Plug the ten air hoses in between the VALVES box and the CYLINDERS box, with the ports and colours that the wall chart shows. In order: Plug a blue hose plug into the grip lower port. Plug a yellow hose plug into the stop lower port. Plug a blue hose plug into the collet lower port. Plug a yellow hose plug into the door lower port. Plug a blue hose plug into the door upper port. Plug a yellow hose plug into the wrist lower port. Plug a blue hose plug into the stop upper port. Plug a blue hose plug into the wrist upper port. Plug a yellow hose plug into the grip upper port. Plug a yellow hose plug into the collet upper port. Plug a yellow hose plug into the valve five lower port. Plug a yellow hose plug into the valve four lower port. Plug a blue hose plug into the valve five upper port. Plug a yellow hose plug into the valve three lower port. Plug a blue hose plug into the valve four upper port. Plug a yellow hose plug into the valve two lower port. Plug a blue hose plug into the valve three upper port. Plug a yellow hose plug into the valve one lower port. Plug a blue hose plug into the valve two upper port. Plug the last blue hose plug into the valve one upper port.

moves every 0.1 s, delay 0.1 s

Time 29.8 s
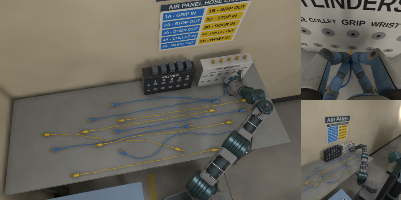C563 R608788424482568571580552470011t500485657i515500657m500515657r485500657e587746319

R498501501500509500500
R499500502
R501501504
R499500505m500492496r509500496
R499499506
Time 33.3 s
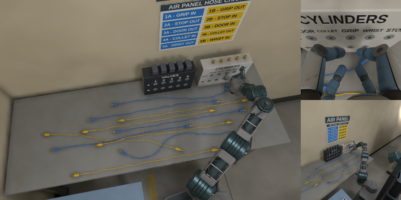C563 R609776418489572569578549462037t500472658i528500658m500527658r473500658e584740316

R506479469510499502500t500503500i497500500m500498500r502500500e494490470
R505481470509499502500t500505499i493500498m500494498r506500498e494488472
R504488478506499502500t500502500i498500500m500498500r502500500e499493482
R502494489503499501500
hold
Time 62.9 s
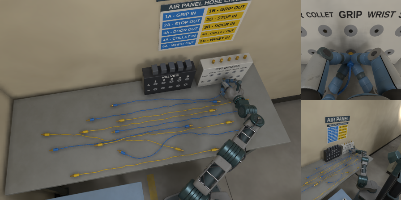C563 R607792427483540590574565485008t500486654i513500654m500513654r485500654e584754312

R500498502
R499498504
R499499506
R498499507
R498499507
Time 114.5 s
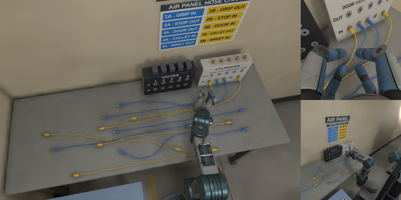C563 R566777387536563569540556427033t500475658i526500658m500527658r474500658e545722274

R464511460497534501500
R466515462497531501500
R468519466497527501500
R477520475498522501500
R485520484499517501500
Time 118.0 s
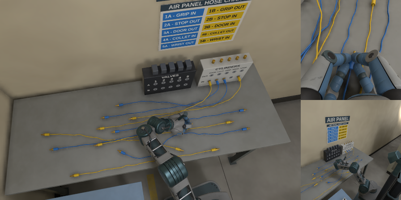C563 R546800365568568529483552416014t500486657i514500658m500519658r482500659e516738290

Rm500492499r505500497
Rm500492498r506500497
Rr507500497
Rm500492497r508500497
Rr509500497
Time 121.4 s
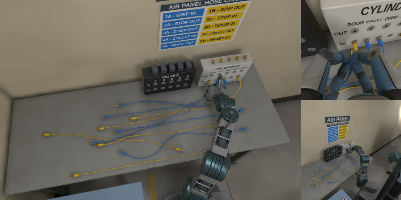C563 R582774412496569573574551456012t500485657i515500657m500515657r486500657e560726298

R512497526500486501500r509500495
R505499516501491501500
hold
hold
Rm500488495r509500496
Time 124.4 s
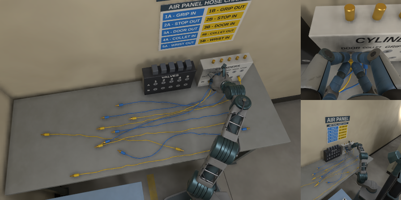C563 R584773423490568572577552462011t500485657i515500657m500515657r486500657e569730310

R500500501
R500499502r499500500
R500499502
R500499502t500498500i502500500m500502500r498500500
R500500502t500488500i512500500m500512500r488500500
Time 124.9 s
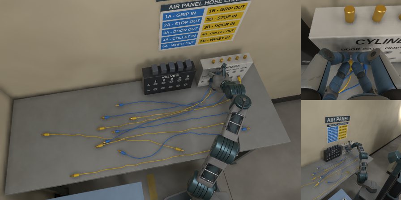C563 R584773424490568572577552462012t500484657i516500657m500516657r484500657e569730311

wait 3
Rt500496501
Rt500496501
Rt500495501i502500500
Rt500495502i502500501
Rt500495502i502500501
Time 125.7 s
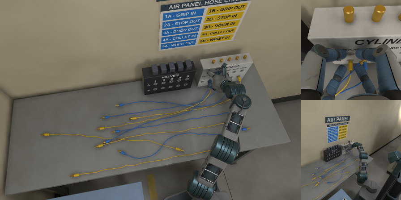C563 R585773424490568572577552462034t500474657i527500657m500527657r473500657e569730311

Rt500495502i502500501
R498500502t500495502
R498501501501500500500
R499506498505498501500t500494502
R500509495509496501500
R501507496507497501500i500500501e499502493
Rt500501500i499500500
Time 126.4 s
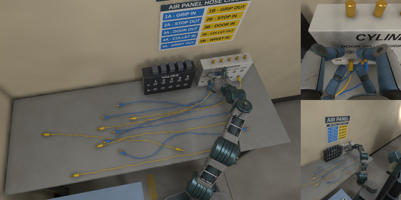C563 R584776423486561578577556470040t500468659i529500658m500527657r473500657e568730308

Rt500504499
Rt500510499i491500499m500494500r507500500
Rt500514499i487500499m500489500r512500500
Rm500489500
Rt500504498i495500498m500495498r505500498
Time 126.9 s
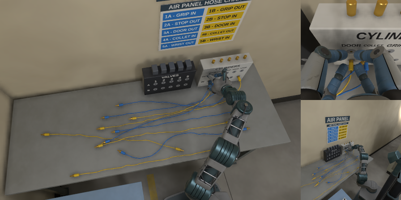C563 R584776423486561578577556470018t500482658i518500657m500519657r482500658e568730308

Rt500503500i497500500m500496500r503500500
Rt500503499i497500499m500497499r504500499
Rt500506498i492500497m500493497r508500497
Rt500501500i499500500m500499500r501500500
Rt500502499i496500498m500496498r504500498
Rt500499501i501500501m500501501r499500501
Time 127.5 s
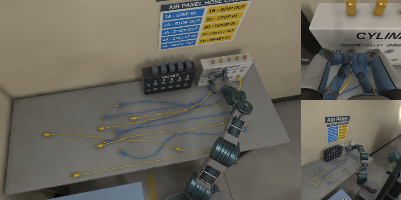C563 R584776423486561578577556470005t500488655i511500655m500512655r490500655e568730308

Rt500502499i496500498m500496498r505500498
Rt500505497i492500496m500492496r508500496
Rt500498501i503500502m500502502r497500502
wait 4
Rr499500500
hold
hold
R500498500
R500497501
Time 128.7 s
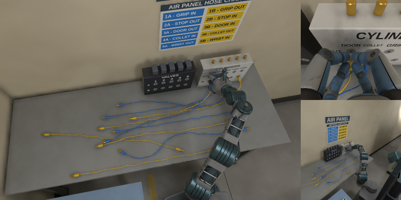C563 R584775423486561578577556470012t500484657i515500658m500515658r485500658e568730308

R500496502
R500497503
R500498503
R499499503
R499500503
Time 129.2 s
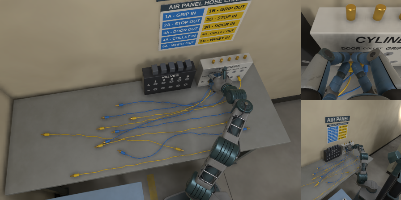C563 R584774424486561578577556470012t500484657i515500658m500515658r485500658e569731309

R499500503
hold
R500499501
hold
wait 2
R500500498503499500500t500488500i513500500m500512500r488500500
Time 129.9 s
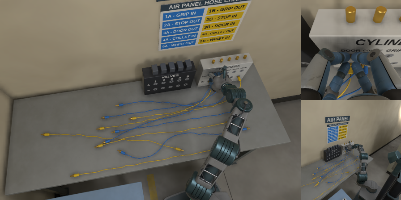C563 R584774425486561578577556470012t500484657i515500658m500515658r485500658e569731309

R500500497505500501500
R500500497504500501500i511500500
Rm500505500
hold
Ri502500500
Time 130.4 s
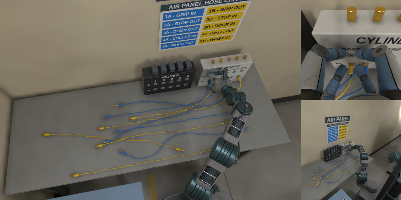C563 R584774424485557581577558473035t500473657i527500657m500527658r473500658e568730307

Ri502500500
hold
Rt500499501
R501502499503500500500i502500501
R501506497508500501500
R500509496511500502500
R501510495512500503500i499500500
R501508495510500502500
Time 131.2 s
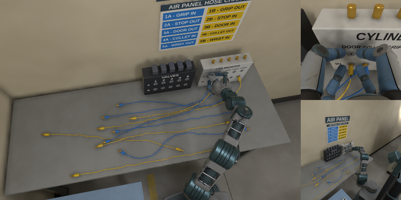C563 R584776423484547587576562480036t500472658i529500658m500527658r473500658e568731304

hold
hold
hold
Rt500506500i495500500m500495500r505500500
hold
Rt500507499i495500500m500495500r505500500
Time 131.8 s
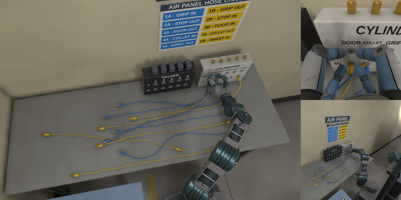C563 R584778422484541590575564484032t500475658i526500658m500526658r474500658e568731304

Ri496500499m500496499r503500499
Rt500506498i491500497m500492497r508500497
Rt500502499i497500499m500496499r504500499
Rt500504498i493500497m500493497r507500497
Rt500503501i498500502m500498502r502500502
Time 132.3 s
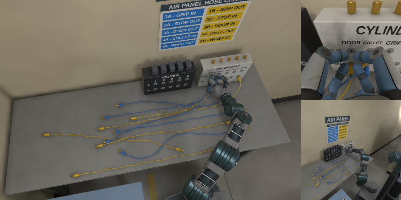C563 R584778422484541590575564484016t500482656i518500656m500517656r482500656e568731304

hold
Ri499500502m500499502r501500502
Rt500504500i496500500m500496500r504500500
Rt500505500i495500500m500495500r505500500
Rt500505500i495500500m500495500r505500500
Rt500505500i495500500m500495500r505500500
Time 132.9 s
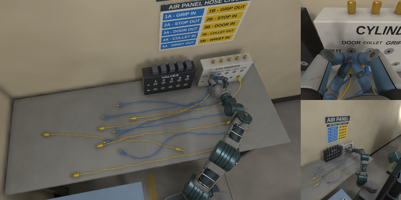C563 R584778422484541590575564484006t500488658i513500658m500513658r487500657e568731304

Rt500506500i494500500m500494500r506500500
Ri493500499m500494499r506500499
Rt500505498i493500497m500494497r506500497
Rt500507496i490500495m500491495r509500495
Rr510500495
Rt500507497m500491496r509500496
hold
R501499499t500506497i492500496m500492496r508500496
R502497492498500500500t500500498i498500497m500498497r502500497
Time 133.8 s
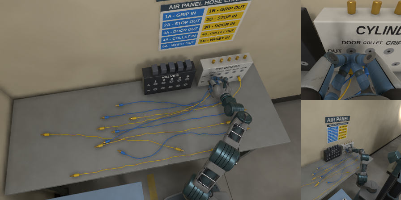C563 R584778422484541590575564484001t500490659i511500659m500511659r489500659e568731304

R503492485496500500500t500489499i509500499m500509499r491500499
R504481480492500499500t500482500i516500499m500516499r484500499
R505473478489500498500t500484499i516500499m500516499r485500499
R504473478490500498500
R503477480493500498500t500497499i505500499m500505500
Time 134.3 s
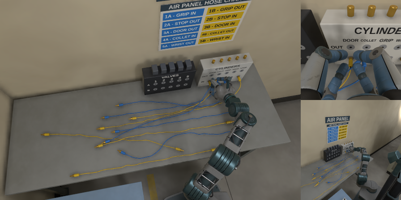C563 R586769413485552584576561477032t500473658i525500658m500525657r475500657e565726297

R504478476494500499500r498500500
R506477470493500499500i499500500
R505481473494500499500t500507497i489500496m500489496r511500496
R504488481496500499500t500502500i498500500m500498500r502500500
R502494491t500509496i486500494m500485493r515500494
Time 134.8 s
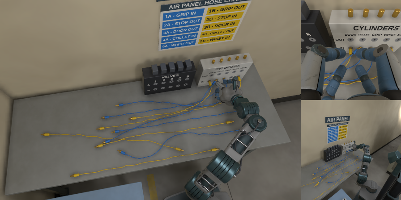C563 R589759400486560579577556470029t500475656i523500656m500524656r476500656e563724291

R501498497499499500500t500498502i503500502m500503502r497500502
Rt500505498i490500496m500490496r509500496
Rt500496502i507500503m500508503r492500503
Rt500497501m500506502
R501496496t500496502
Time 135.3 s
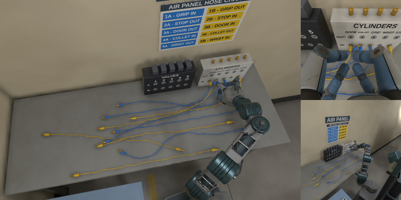C563 R589758398486561578578555470023t500477656i519500655m500519655r480500655e563724291

R502489489500500501500
R504481480r499500501
R506477472
R506480471499500500500
R504485477
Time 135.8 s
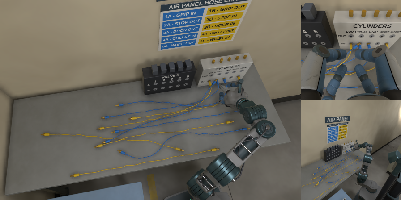C563 R591750389486561578577556470032t500474657i525500657m500525657r474500657e562723288

R503492486
R502497494
hold
R500500500
hold
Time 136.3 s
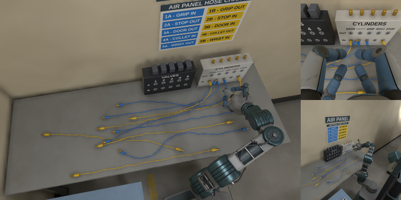C563 R592747383486562577577556470032t500474657i525500657m500525657r474500658e563723288

R499500502500501500500t500505500i496500500m500496500r505500500
R496504510500506500500
R492510518499511500500m500496500
R488520527498516500500t500503498i495500498m500495498r506500497
R488529533497521500500t500510495i485500493m500485493r516500492
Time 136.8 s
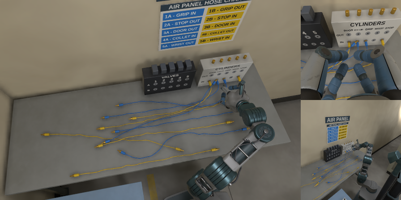C563 R590751391496563578572556458022t500480657i521500657m500521657r480500657e557723285

R486536537497525499500t500503499i496500498m500496498r505500498
R485540540497528499500t500507497i490500495m500490495r510500495
R484542540497528499500t500509495i487500492m500486492r514500492
R485541536498525499500t500495503i507500504m500507504r492500504
R488536529499520499500e483520541
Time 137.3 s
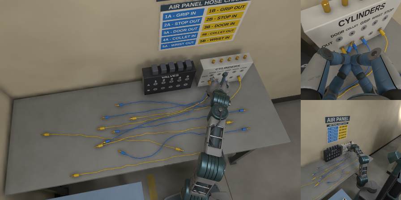C563 R584772411529568568545553428005t500487653i511500652m500512653r490500652e550727297

R492529520499514499500
R495524511500509499500
R498522505
R499521501500501500500
R500519500
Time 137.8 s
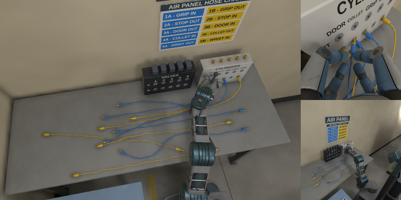C563 R581785417538568562535552422021t500480658i520500657m500520657r480500657e546733306

R500515500
R500511499
R500506500
hold
R500501500
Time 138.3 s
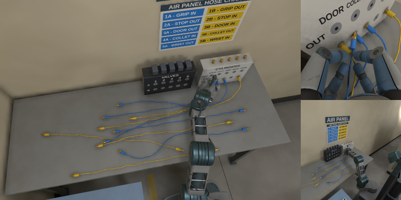C563 R581790417538568562535552422021t500480658i520500657m500520657r480500657e546733307

hold
hold
R499500500t500505500i496500500m500496500r504500500
R499500501
R499501501t500505500i496500500m500495500r505500500
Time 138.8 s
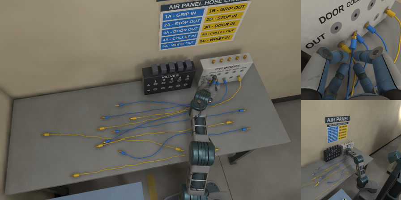C563 R581790417538568562535552422016t500483658i518500657m500519658r482500657e546733307

Rt500504500i496500500m500495500r504500500
Rt500503499i497500499m500496498r503500499
R500500500t500506498i492500497m500491496r507500497
Rt500502499i499500499m500496498r502500499
Rt500504498i495500498m500492497r506500497
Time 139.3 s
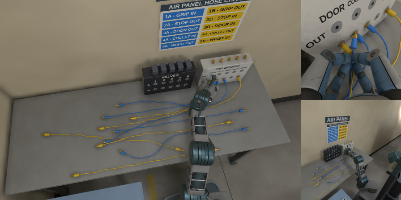C563 R581791417538569562535552422007t500489657i512500656m500515657r487500657e546733307

Rt500498501i501500502m500498501r500500501
R500498500t500501499i498500499m500496498r503500499
R500495499t500504498i494500497m500492496r507500497
R501490497t500499500i500500501m500497499r501500500
R500481494500502500500t500498501
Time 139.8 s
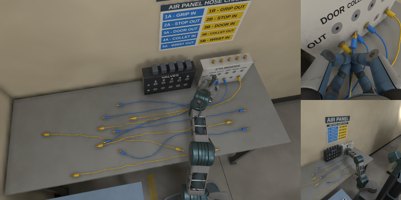C563 R581788416538568562535552422006t500489656i512500656m500514657r487500657e546733306

R499476491500504500500
R498482494m500497499
R500494498m500496499r501500500
hold
hold
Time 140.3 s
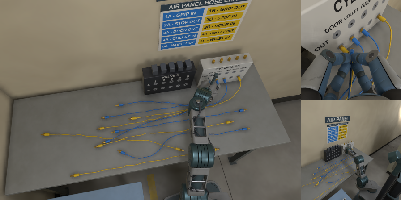C563 R581782414540568561532552421009t500487657i513500658m500515659r487500658e545732304

Rm500495498
hold
hold
Rm500494497
hold
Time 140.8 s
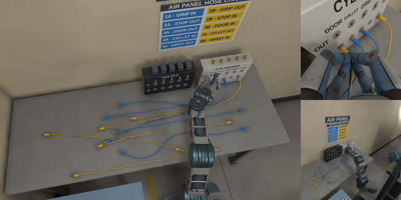C563 R581782414540568561532552421009t500487657i513500658m500515659r487500658e545732304

hold
Rm500494497
R500497499
R500489498500501500500m500493496
R501480495500503500500
R504475488500508500500
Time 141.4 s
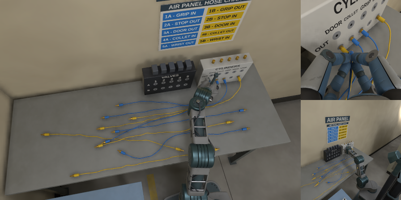C563 R581778413541568561531552420008t500487657i513500658m500514658r487500658e545731304

R508475480500513500500
R514484473500516500500m500493496
R521496469500518500500
R527510470499520500500
R530521473499520500500m500492496
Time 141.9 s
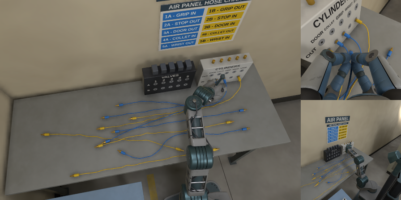C563 R589771400555568549510553416008t500487657i513500658m500514658r487500658e543730303

R529530481499520499500
R525533487499519499500r500500499
R515532494499517500500
R506527497500515500500
R495524498500511500500
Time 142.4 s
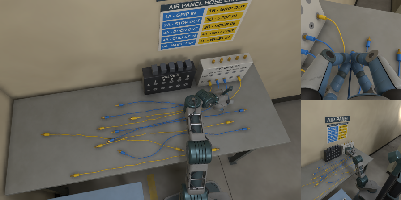C563 R601786392567569527481552416008t500487657i513500658m500513657r487500657e543736312

R489523498500508500500
R486521497500505500500
R485520498500503500500m500492497r500500501
R486517498
R489513498
